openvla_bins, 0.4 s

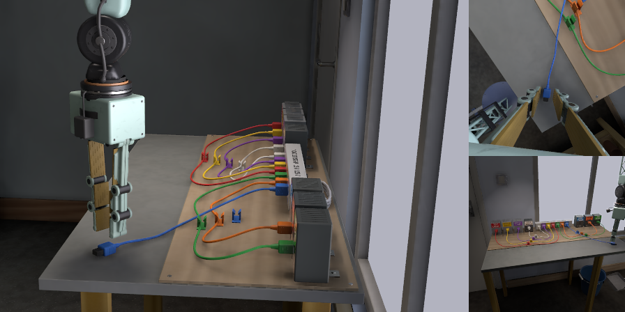R -233 120 1281, -3 96 27, 74 20 -64, 36. Base. Camera 1330, 3 -96 -27

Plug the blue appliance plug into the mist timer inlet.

127 149 134 128 130 128 52 128 128 128
